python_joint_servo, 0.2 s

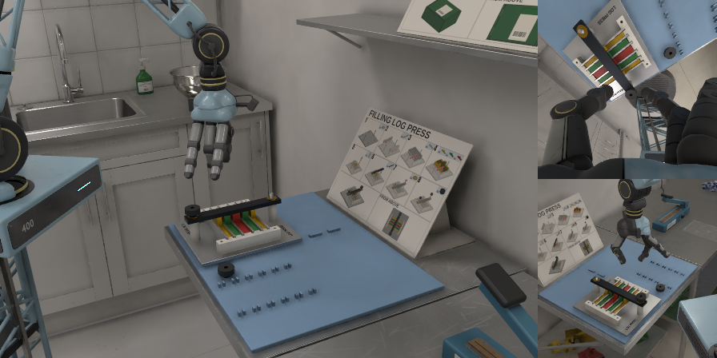R joints -67 16 -34 125 14 42 113, 458 300 1041, 0 1 -100, 0 -100 -1, 47, tips 0 -36 175, 30 123 159, 0 34 178, -30 124 157. Torso joints 523. Camera 896 -880 1489, -24 90 -37, 97 24 -4
arm.servo_j([-1.165, 0.283, -0.591, 2.183, 0.242, 0.732, 1.980])
arm.gripper.move(0.047)
arm.move_thumb(0.000, -0.036, 0.175)
arm.move_index(0.030, 0.123, 0.159)
arm.move_middle(0.000, 0.034, 0.178)
arm.move_ring(-0.030, 0.124, 0.157)
torso.move(0.523)

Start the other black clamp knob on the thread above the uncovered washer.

arm.servo_j([-1.062, 0.270, -0.541, 2.206, 0.213, 0.714, 1.669])
arm.move_thumb(0.000, -0.036, 0.176)
arm.move_index(0.030, 0.125, 0.156)
arm.move_middle(0.000, 0.033, 0.178)
